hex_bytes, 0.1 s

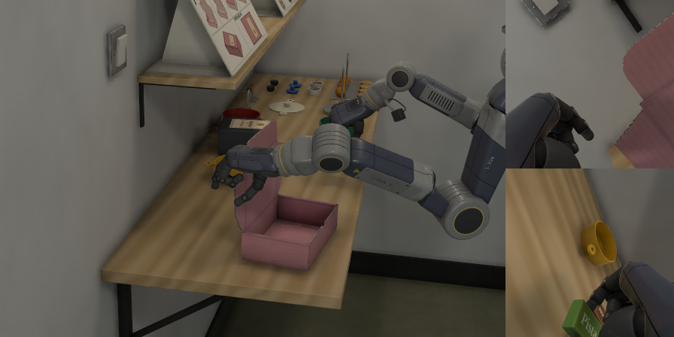R 234 708 1994, -13 93 36, -98 -5 -21, 19, tips 15 22 124, 15 68 125, 6 44 68, -10 40 60, -21 40 54. L -33 623 1481, -47 87 18, 81 50 -31, 23, tips 15 -20 124, 15 -73 126, 7 -43 74, -10 -40 66, -21 -39 59. Base. Camera 799, 1 36 93, 100 -2 0

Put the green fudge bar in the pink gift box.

9098A778B7918126F2F598007E780D7FD81980D800800800800800800800800800800800800800800800C1C800800800800800800800800800800800800800800800800800800
